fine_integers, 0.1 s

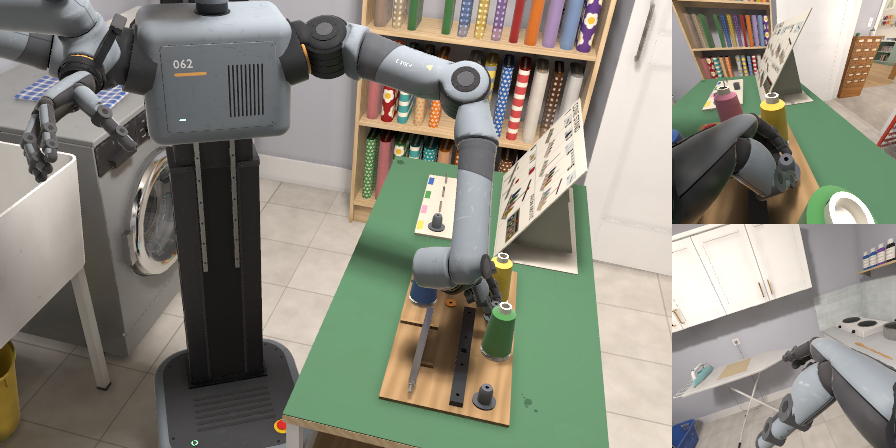R 494 -224 491, 75 37 -55, 52 -85 14, 96, tips 17 -13 122, 29 106 123, 6 107 125, -18 107 121. L 452 485 50, 28 50 -82, 87 -49 0, 18, tips 17 -30 123, 25 -65 124, 6 -64 124, -13 -41 61. Base. Camera 1367 -145 916, -80 25 -54, 27 96 4
49413,-22352,49098,-25201,-8105,-14163,9600,1684,-1270,12193,2906,10595,12350,560,10699,12462,-1797,10678,12108,45244,48493,5009,-23616,-13867,-7392,1760,1679,-3004,12282,2514,-6473,12405,560,-6355,12409,-1326,-4068,6102,0,0,0

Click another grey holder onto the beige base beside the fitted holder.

49367,-22370,49114,-25197,-8105,-14171,9600,1682,-1267,12195,2905,10593,12351,560,10697,12462,-1797,10676,12109,45197,48515,9530,-23607,-13848,-7404,276,1789,-4248,11933,2429,-5838,12227,560,-5775,12134,-1326,-4120,5836,-9,0,2
